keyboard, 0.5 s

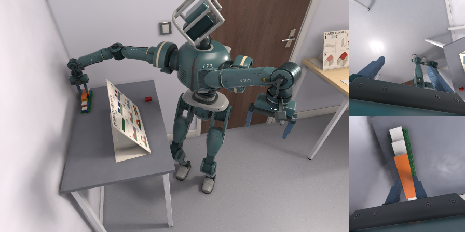R -656 854 1221, 0 100 0, 98 0 19, 31. L 298 528 510, 0 100 0, -89 0 46, 110. Base. Camera 947, -2 67 74, 100 3 0

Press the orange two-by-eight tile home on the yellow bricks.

R> x31
